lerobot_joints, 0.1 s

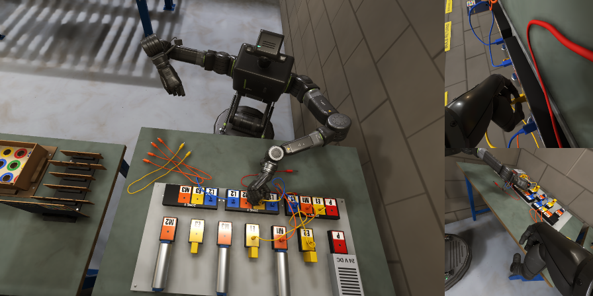R joints 133 78 -71 102 127 -94 -2, 421 -321 984, -19 18 -97, 71 71 0, 12, tips 17 28 106, 17 66 108, 7 44 74, -10 40 66, -21 39 59. L joints 127 34 -111 90 30 -46 12, 776 178 872, 76 52 -40, -57 82 -1, 0, tips 16 -36 105, 18 -57 108, 6 -45 63, -10 -43 56, -22 -41 51. Torso joints 85. Base. Camera 1040 28 1742, -47 -9 -88, -32 94 8
{"right_j1.pos": 132.9, "right_j2.pos": 77.7, "right_j3.pos": -71.5, "right_j4.pos": 101.6, "right_j5.pos": 126.7, "right_j6.pos": -94.4, "right_j7.pos": -1.5, "right_grip.pos": 13, "right_thumb_x.pos": 17.4, "right_thumb_y.pos": 27.8, "right_thumb_z.pos": 106.5, "right_index_x.pos": 17.3, "right_index_y.pos": 66.0, "right_index_z.pos": 108.0, "right_middle_x.pos": 6.6, "right_middle_y.pos": 43.7, "right_middle_z.pos": 74.2, "right_ring_x.pos": -9.6, "right_ring_y.pos": 40.1, "right_ring_z.pos": 65.8, "right_little_x.pos": -20.9, "right_little_y.pos": 38.7, "right_little_z.pos": 59.2, "left_j1.pos": 127.3, "left_j2.pos": 34.2, "left_j3.pos": -111.0, "left_j4.pos": 90.5, "left_j5.pos": 30.0, "left_j6.pos": -46.3, "left_j7.pos": 12.4, "left_grip.pos": 0, "left_thumb_x.pos": 15.6, "left_thumb_y.pos": -36.1, "left_thumb_z.pos": 105.3, "left_index_x.pos": 18.4, "left_index_y.pos": -57.4, "left_index_z.pos": 107.9, "left_middle_x.pos": 6.5, "left_middle_y.pos": -45.2, "left_middle_z.pos": 62.6, "left_ring_x.pos": -10.4, "left_ring_y.pos": -42.8, "left_ring_z.pos": 55.8, "left_little_x.pos": -22.0, "left_little_y.pos": -41.3, "left_little_z.pos": 51.2, "t1.pos": 84.6, "forward.pos": 0.0, "left.pos": 0.0, "turn_left.pos": 0.0}

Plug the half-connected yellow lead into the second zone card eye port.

{"right_j1.pos": 133.1, "right_j2.pos": 77.5, "right_j3.pos": -71.4, "right_j4.pos": 101.4, "right_j5.pos": 126.7, "right_j6.pos": -94.6, "right_j7.pos": -1.4, "right_grip.pos": 13, "right_thumb_x.pos": 17.5, "right_thumb_y.pos": 27.5, "right_thumb_z.pos": 106.5, "right_index_x.pos": 17.2, "right_index_y.pos": 65.9, "right_index_z.pos": 107.9, "right_middle_x.pos": 6.4, "right_middle_y.pos": 43.8, "right_middle_z.pos": 73.8, "right_ring_x.pos": -9.7, "right_ring_y.pos": 40.5, "right_ring_z.pos": 65.2, "right_little_x.pos": -20.6, "right_little_y.pos": 38.7, "right_little_z.pos": 59.2, "left_j1.pos": 126.5, "left_j2.pos": 34.3, "left_j3.pos": -111.4, "left_j4.pos": 90.5, "left_j5.pos": 29.5, "left_j6.pos": -46.2, "left_j7.pos": 12.6, "left_grip.pos": 0, "left_thumb_x.pos": 20.4, "left_thumb_y.pos": -57.1, "left_thumb_z.pos": 91.2, "left_index_x.pos": 23.4, "left_index_y.pos": -35.4, "left_index_z.pos": 91.6, "left_middle_x.pos": 6.5, "left_middle_y.pos": -44.4, "left_middle_z.pos": 63.1, "left_ring_x.pos": -10.2, "left_ring_y.pos": -42.3, "left_ring_z.pos": 55.9, "left_little_x.pos": -21.3, "left_little_y.pos": -40.8, "left_little_z.pos": 51.5, "t1.pos": 83.8, "forward.pos": 0.1, "left.pos": 0.3, "turn_left.pos": 0.0}
